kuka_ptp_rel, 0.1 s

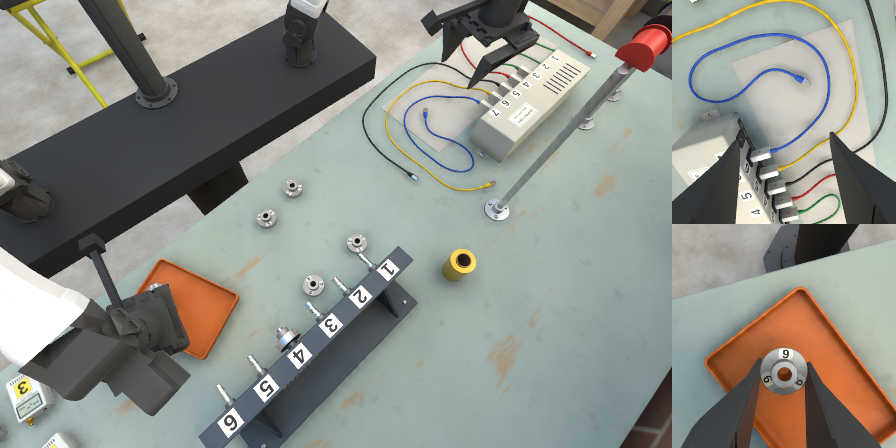R joints 11 37 92 69 82 25, 340 -202 47, -34 7 -94, 26 97 -2, 37. L joints -33 19 89 71 91 49, 353 459 144, 0 3 -100, -99 13 1, 75. Camera 635 -35 638, -33 23 -92, 61 79 -2

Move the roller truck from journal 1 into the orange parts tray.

R: PTP_REL {A1 0.00, A2 0.02, A3 0.01, A4 -0.11, A5 0.00, A6 0.00}
R: GRIP(27.0)
